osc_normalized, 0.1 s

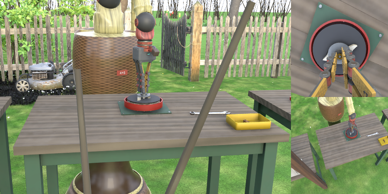R 538 -58 89, 0 0 -100, 12 -99 0, 11. Base. Camera 1823 -777 455, -84 48 -27, 49 87 2

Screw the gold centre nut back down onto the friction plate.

[0.000, 0.000, 0.000, 0.005, 0.006, 0.000, 0.61, 0.000, 0.000, 0.000]
